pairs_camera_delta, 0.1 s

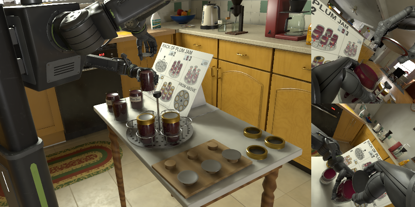R -45 -203 1150, 6 92 39, 44 -37 82, 51, tips 13 7 104, 18 71 105, 4 71 105, -10 66 102, -23 67 92. L -35 -109 1180, 17 52 -84, -99 12 -12, 58, tips 11 -1 105, 17 -72 105, 3 -73 106, -11 -74 103, -24 -75 92. Base. Camera 532, -7 -92 -39

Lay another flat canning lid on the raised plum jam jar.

R: position x=+1 y=+13 z=+5 grip=-4 thumb thumb_x=+0 thumb_y=+2 thumb_z=+0 index index_x=+0 index_y=-3 index_z=+0 middle middle_x=+0 middle_y=+1 middle_z=+0 ring ring_x=+0 ring_y=+1 ring_z=+0 little little_x=+0 little_y=+0 little_z=+0 | L: position x=+0 y=-1 z=+0 rotation rx=+0.6 ry=+0.0 rz=-0.2 grip=-15 thumb thumb_x=+0 thumb_y=-41 thumb_z=-4 index index_x=+0 index_y=+24 index_z=-4 middle middle_x=+1 middle_y=+15 middle_z=-3 ring ring_x=+1 ring_y=+8 ring_z=+0 little little_x=+1 little_y=+7 little_z=+1 | base forward=+0 left=+0 turn_left=+0.0
